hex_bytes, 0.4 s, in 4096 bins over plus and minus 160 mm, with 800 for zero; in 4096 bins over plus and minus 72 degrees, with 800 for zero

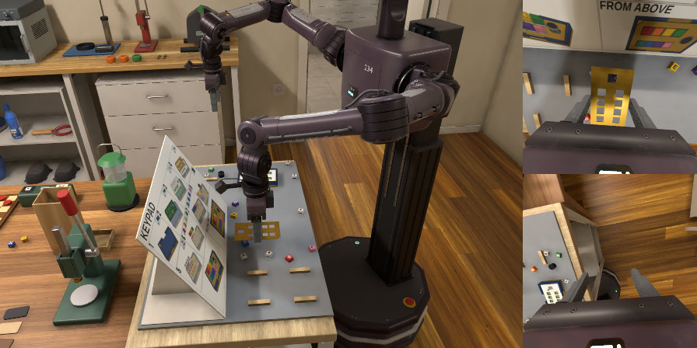R -187 612 1394, 0 100 0, 3 0 100, 77. L -32 722 819, 0 100 -1, -3 1 100, 70. Base. Camera 800, -2 56 83, 100 3 0

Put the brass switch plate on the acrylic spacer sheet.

8008058018008008004C27B4DBC7CA7FD7FE820755800800800
